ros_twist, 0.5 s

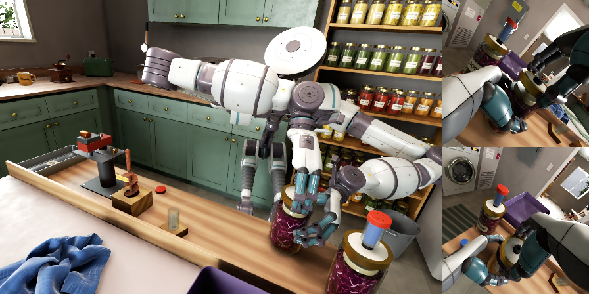R 719 -33 181, 0 1 -100, 99 -16 0, 84, tips 19 5 153, 30 109 154, 6 109 154. L 716 -36 97, 15 -94 -31, -99 -16 2, 86, tips 21 -5 153, 28 -112 155, 4 -112 155. Camera 1233 -229 532, -91 -4 -41, -7 100 7

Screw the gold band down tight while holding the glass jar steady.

right_twist: {linear: {x: -0.005, y: -0.001, z: 0.000}, angular: {x: 0.01, y: 0.00, z: 0.99}}
right_gripper: {position: 0.099}
right_thumb: {thumb_x: 0.003, thumb_y: -0.018, thumb_z: 0.000}
right_index: {index_x: 0.000, index_y: 0.020, index_z: 0.000}
right_middle: {middle_x: 0.001, middle_y: 0.020, middle_z: 0.000}
left_twist: {linear: {x: 0.002, y: -0.001, z: -0.001}, angular: {x: -0.01, y: -0.04, z: 0.00}}
left_gripper: {position: 0.072}
left_thumb: {thumb_x: 0.000, thumb_y: 0.000, thumb_z: 0.000}
left_index: {index_x: 0.000, index_y: 0.000, index_z: 0.000}
left_middle: {middle_x: 0.000, middle_y: 0.000, middle_z: 0.000}
